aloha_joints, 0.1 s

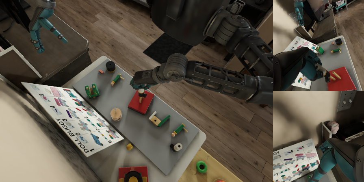R joints 78 53 -48 101 71 -93 92, 596 -246 345, 13 58 -80, 76 -58 -30, 96, tips 15 -12 123, 21 106 124, 4 106 125, -13 107 122. L joints 101 60 -96 128 90 -51 9, 430 97 201, 3 -2 -100, -49 87 -3, 19, tips 15 -30 124, 24 -63 125, 6 -64 125, -10 -43 56. Torso joints 304. Base. Camera 716 308 817, -36 -31 -88, -67 74 2
[1.766, 1.046, -1.669, 2.238, 1.569, -0.898, 0.163, 0.19, 0.015, -0.030, 0.124, 0.024, -0.063, 0.125, 0.006, -0.064, 0.125, -0.010, -0.043, 0.056, 1.366, 0.930, -0.841, 1.769, 1.232, -1.619, 1.611, 1.00, 0.015, -0.012, 0.123, 0.021, 0.106, 0.124, 0.004, 0.106, 0.125, -0.013, 0.107, 0.122, 0.304, 0.000, 0.000, 0.000]

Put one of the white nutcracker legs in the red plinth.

[1.761, 1.045, -1.672, 2.238, 1.563, -0.895, 0.164, 0.04, 0.017, -0.049, 0.117, 0.022, -0.055, 0.122, 0.005, -0.054, 0.121, -0.010, -0.042, 0.057, 1.367, 0.930, -0.841, 1.769, 1.232, -1.619, 1.611, 1.00, 0.015, -0.012, 0.123, 0.021, 0.106, 0.124, 0.004, 0.106, 0.125, -0.013, 0.107, 0.122, 0.304, 0.000, 0.000, 0.000]
